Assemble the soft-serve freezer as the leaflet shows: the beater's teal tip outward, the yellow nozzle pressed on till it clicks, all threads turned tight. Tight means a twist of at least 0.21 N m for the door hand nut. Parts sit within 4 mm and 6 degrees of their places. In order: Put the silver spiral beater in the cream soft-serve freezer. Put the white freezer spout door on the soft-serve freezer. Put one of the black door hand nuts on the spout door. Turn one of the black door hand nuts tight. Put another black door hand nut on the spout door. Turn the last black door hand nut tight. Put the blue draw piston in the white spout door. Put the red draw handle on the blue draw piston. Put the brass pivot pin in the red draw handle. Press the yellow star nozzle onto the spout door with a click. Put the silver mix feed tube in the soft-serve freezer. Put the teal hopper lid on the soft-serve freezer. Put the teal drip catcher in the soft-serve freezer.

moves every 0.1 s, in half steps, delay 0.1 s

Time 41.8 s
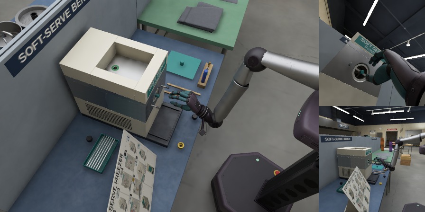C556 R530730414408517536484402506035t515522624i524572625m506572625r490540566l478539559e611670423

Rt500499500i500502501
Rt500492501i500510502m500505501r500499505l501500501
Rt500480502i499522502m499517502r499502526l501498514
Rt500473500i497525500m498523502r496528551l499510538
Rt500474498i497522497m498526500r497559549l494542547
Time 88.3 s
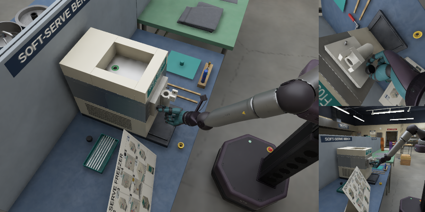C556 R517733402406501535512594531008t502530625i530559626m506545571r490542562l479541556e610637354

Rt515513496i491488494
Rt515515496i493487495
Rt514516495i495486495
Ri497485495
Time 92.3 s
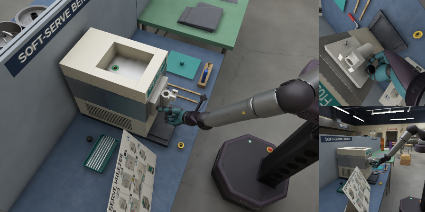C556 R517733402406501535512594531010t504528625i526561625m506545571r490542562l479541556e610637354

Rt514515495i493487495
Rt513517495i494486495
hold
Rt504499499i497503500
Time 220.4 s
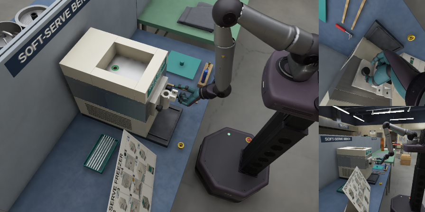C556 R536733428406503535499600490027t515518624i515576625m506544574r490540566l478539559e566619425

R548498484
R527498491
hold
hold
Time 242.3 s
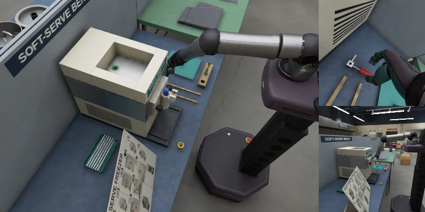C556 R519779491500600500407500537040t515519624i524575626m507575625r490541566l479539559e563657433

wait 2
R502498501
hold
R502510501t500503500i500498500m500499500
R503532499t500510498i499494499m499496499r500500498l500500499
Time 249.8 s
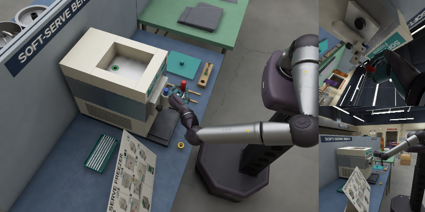C556 R538704410535501594406501535017t515531623i523562625m506562625r490543556l478541551e618652334

hold
hold
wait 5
R498498504499500502500
R493498505498498504500
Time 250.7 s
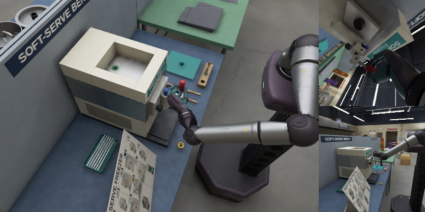C556 R537704410535501594406501535017t515531623i523562625m506562625r490543556l478541551e617652334

R490498506
R490498506
R489498508
R487498507
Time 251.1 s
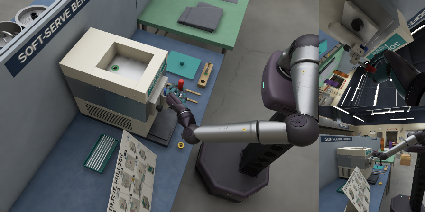C556 R535704411535502594406500535017t515531623i523562625m506562625r490543556l478541551e616652335

R485498508
R482498509
R482498509
R484498510
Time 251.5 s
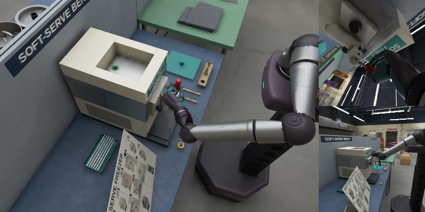C556 R532704412535502594406500535017t515531623i523562625m506562625r490543556l478541551e614653336

R490498506
R496498504
hold
hold
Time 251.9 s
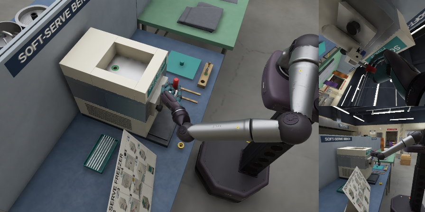C556 R530704412534502594406500534017t515531623i523562625m506562625r490543556l478541551e612653337

hold
R501500503
R501502503t501519494i499490497m500491496
Rt500507498i500497499m500497499
R502500501497500501500t500499500i500501500m500501500
Rt500497500i500503500m500503500
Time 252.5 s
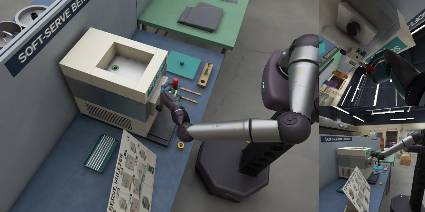C556 R530704413534502594406500534018t514530624i523563625m506563625r490543556l478541551e611653337

Rt500496500i500505500m500505500
Rt500490500i500511500m500511500r500500503l500500503
R504498502i500509500m500509500r500499503l500499503
Rt501494500r500498507l501498506
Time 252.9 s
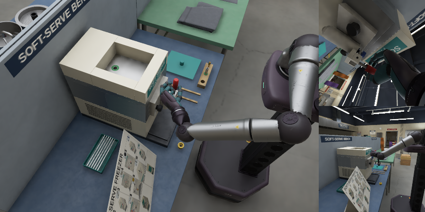C556 R530705413534503594406500534033t514523624i523571625m506571625r490542557l478541552e611653337

R501498498r500499504l500499504
R495498479l500500503
R486498457r500500502l500500502
R481496441
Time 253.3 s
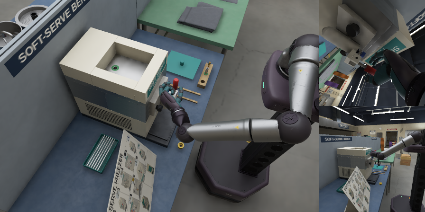C556 R529705411534503594406500534041t515519624i523574625m506575625r490541562l478540557e611653337

R480496438r500500502
R485496454r500500502l501500501
hold
hold
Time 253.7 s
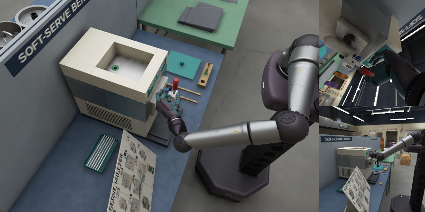C556 R526704401534503594406500534041t515519624i523574625m506575625r490541565l479540559e610653338

Rr500499501l500499501
hold
hold
R533518470495508513500t500504500i500496500m500496500
R564536440489518526500
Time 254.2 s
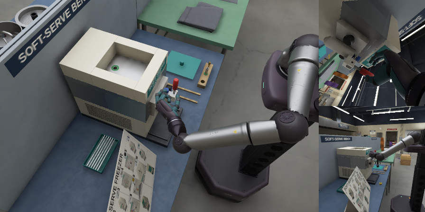C556 R526704401535503594406500535041t515519624i523574625m506575625r490540566l479539560e609653338

R587548421485524535500
R592550428484528537500t500505500i500498500m500498500l500500499
R590544460485528535500t500501500i501500500l501500500
R587538497483526534500t500508499i500496499m500496499r500501499l500501499
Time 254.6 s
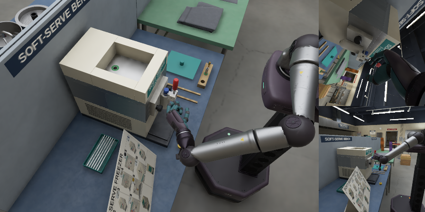C556 R539713389544518588413486547031t515524624i523570625m506570625r490540566l478539559e614655336

R581530534482524531500t500498500i500501500m500501500r500501500l500501500
R577524561483522529500t500498501m500501501
R570518587482520527500i500502501m500502501r500500501l500500501
R567514606482520527500e524482492
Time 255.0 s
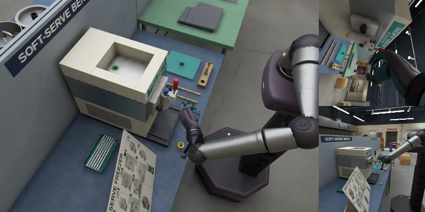C556 R552719394551535579423477560031t515524624i524570625m506570625r490541566l478540559e620653333

R565512620482518527500e516484495
R564508631482518527500
R562510639482516527500
R561510641483516525500
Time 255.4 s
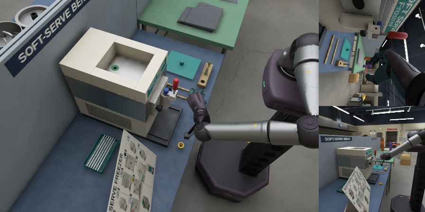C556 R563722414552550569434473570032t515523625i524570626m506570625r490541566l478539560e623650332

R560514643483518525500
R557518643482518527500
R557524643481518529500
R556528643483518529500
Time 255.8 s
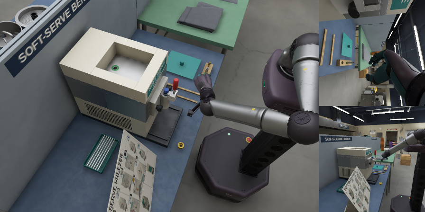C556 R572725437550565557446472579032t515523625i524570626m506570625r490541566l478539560e617648334

R553536639482520531500
R551544638482522531500
R547552638481522533500
R545560637480524535500
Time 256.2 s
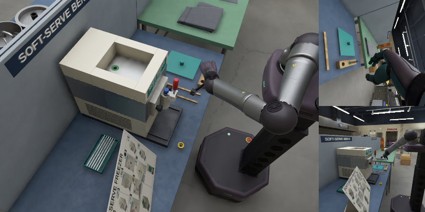C556 R580732460544578544461473588032t515523625i524570626m506570625r490541566l478539560e600649343

R546564635480524535500
R544568634480524535500
R544568634480524535500
R544570634479524537500
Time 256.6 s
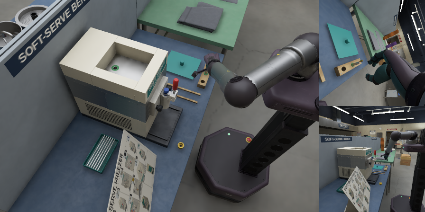C556 R586744482533590528478478595032t515523625i524570626m506570625r490541566l478539560e576650366

R546570635479526537500
R546570635479526537500
R548568636479526537500
R547568634480524535500
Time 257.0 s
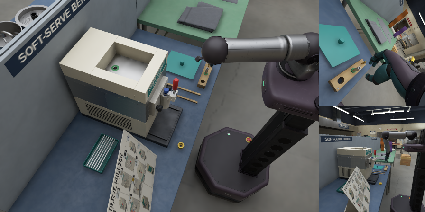C556 R592756503517598513496488599032t515523625i524570626m506570625r490541566l478539560e561646409

R543562623482522531500
R535550603484520528500e571490695
R524530568e556492625
R514514534e533498564
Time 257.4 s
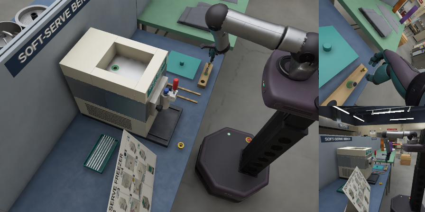C556 R598767522501600501510499600032t515523625i524570626m506570625r490541566l478539560e568643451

R506502510500502504500e512496522
Re504502506
hold
R503500499
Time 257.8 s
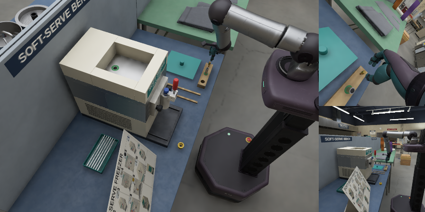C556 R599768525498600500511500599032t515523625i524570626m506570625r490541566l478539560e572642459

R501510498
R502530496498500499500
R501546494
R503550495
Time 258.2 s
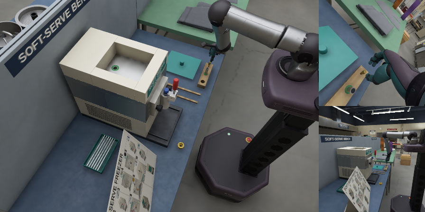C556 R599770525498600499511501599032t515523625i524570626m506570625r490541566l478539560e572644459

R502546496
R501542498
R501534498t500506500i500494500m500495500
R501522498
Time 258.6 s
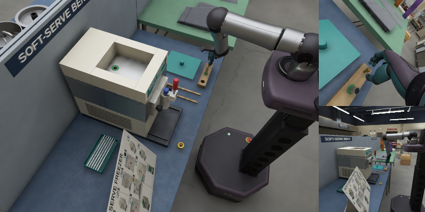C556 R599778524499600499511501599032t515523625i524570626m506570625r490541566l478539560e572651459

R501512498t500506500i500494500m500495500
Rt500505500i500494500m500495500
Rt500504500i500494500m500495500
Rt500505500i500494500m500495500
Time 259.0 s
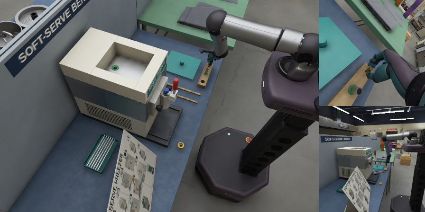C556 R599781524499600499511501599017t515531625i524562626m506563625r490541566l478539560e572655459

Rt500505500i500494500m500495500
Rt499505500i500494500m500495500
Rt500500499i500498500m500495500
Rm500494500
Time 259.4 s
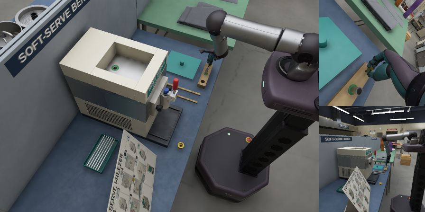C556 R599781524499600499511501599008t515534625i524557626m506558626r490541566l478539560e572655459

Rt501509497i499495498m500498498r500500499l501500499
Rt501516495i498492497m499497497r500500497l501500497
Rt501517495
Rt502514496i498492497m500495498r500500497
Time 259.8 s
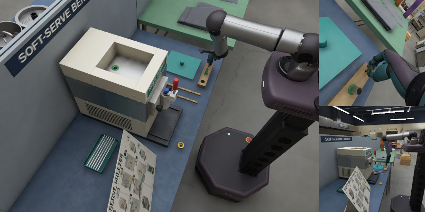C556 R599781524499600499511501599006t514536624i524556626m506557625r490541564l479539558e572655459

Rm500495498r500500497l501500498
Rl501500498
Rr500500497l500500498
Ri498491497r500500497l500500498
hold
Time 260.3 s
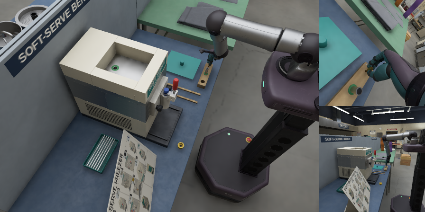C556 R599781524499600499511501599005t514536624i524556626m506556625r490540561l479539555e572655459

R501498498r500501497l500501498
hold
hold
R501470498r499501499l500501498
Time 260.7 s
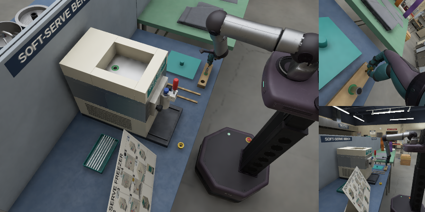C556 R599781524499600499511501599005t514536624i524556626m506557625r490541558l479540553e572655459

R501442498
R496416500497502501500
R489404499492504498500r500501499
R469392500479508496500
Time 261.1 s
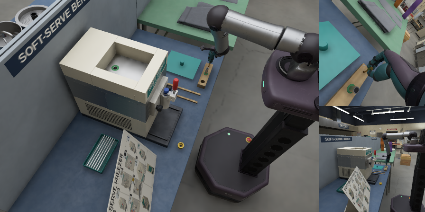C556 R598773524498600499512501599005t514536624i524556626m506557625r490542557l478541551e572647459

R450384497469512495500
R437390482459514497500m500494497
R435404460453514501500t503515495i498490496r500501500
R436426432450510506500t503517495i498489496m500493497
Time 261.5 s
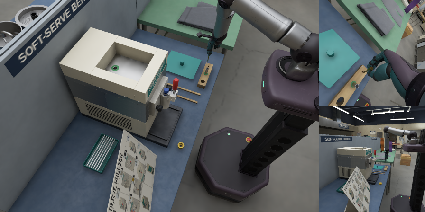C556 R591756522500599484518515597005t514536624i524556626m506556625r490542556l478541551e579623463

R437446408450510510500t503517494e588418542
R439466386448508514500i497489496e579444542
R441478374447508516500m499492496
R439484368446508518500
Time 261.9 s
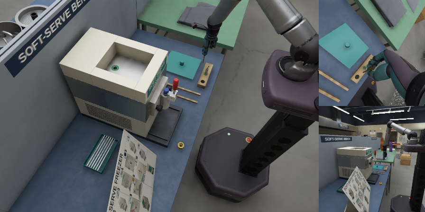C556 R581746508494590458523542588004t515537624i525555626m507557625r490543556l478541551e592607470

R436484365445510519500
R435480366444510521500
R433472367444510521500
R430462373444508521500
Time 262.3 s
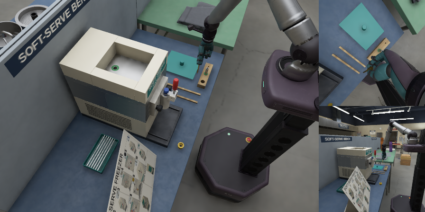C556 R570743485483573434521568570004t515537624i525555626m506556625r490543556l478541551e602604476

R425454377444508523500
R422448380442508522500e544534547
R421444382442508522500
R420442383442508522500
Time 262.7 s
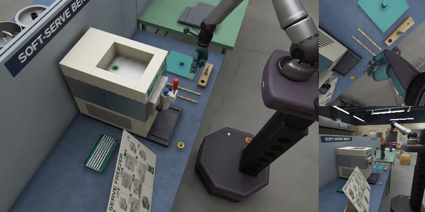C556 R558735464473546416515589544004t515537624i525555626m506556625r490543556l478541551e608607483

R422442384442508522500
R429448392447508520500
R439456408455508518500t504516494i496488495
R459470439469506513500
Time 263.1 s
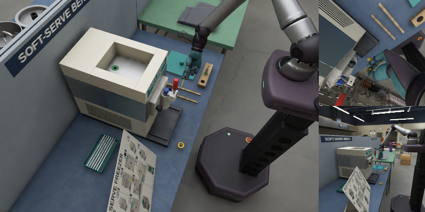C556 R545725444466514407505599513004t515537624i525555626m506556625r490543556l478541551e612615489

hold
hold
hold
hold
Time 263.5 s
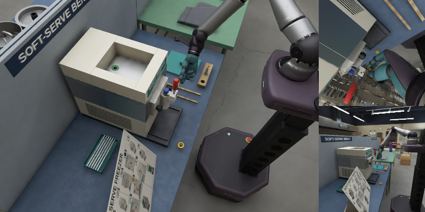C556 R539720437463500407500600500004t515536624i523556626m506556625r490543556l478541551e613621491

Rm500494497
hold
R501500498
R502500496
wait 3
R501498498
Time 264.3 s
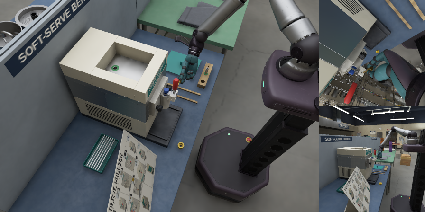C556 R539721436463500407500600500005t515536624i523556626m506556625r490543556l478541551e613621492

R500498496503500499500
R498496490508502497500
R498496486511504496500
R497496485511504496500
R497496485508502497500
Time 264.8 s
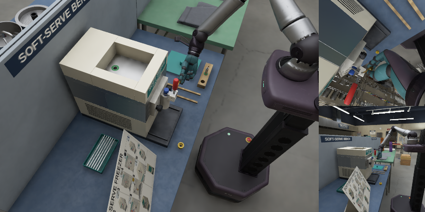C556 R539720435462503407501600503005t515536624i523556626m506556625r490543556l478541551e612619490

R497496485505502498500
R497498485
R497498485t502517494i498487495
R497498485
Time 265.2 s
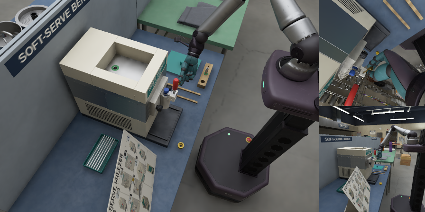C556 R538720433461507408502600507005t515536624i523556626m506556625r490543556l478541551e610616488

R497498485
R497498485
R497498485t503511496i497491496m500496498l500501500
R497498485
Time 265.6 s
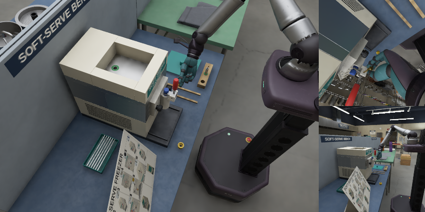C556 R537720431461507408502600507004t514537624i525555626m506556625r490543556l478541551e609616488

R496500487
R496500487
R496500487
R497498485
